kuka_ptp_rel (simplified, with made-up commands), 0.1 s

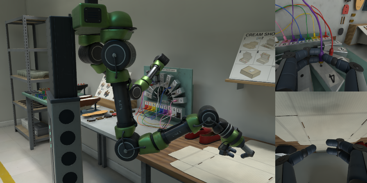R joints 35 0 121 0 -69 -132, 516 -440 124, 55 20 -81, -35 94 0, 23, tips 0 -20 130, 12 20 130, -12 20 130. L joints 18 43 86 -60 -99 -123, 627 547 299, 6 37 -93, -18 92 36, 3, tips 0 10 126, 12 -10 131, -12 -11 131. Torso joints 597. Base. Camera -255 -1171 564, 40 90 -17, 92 -40 -1

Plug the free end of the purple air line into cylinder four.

R: GRIP(22.9)
L: PTP_REL {A1 -0.13, A2 0.61, A3 -1.51, A4 -0.65, A5 -0.09, A6 0.34}
L: GRIP(0.0)
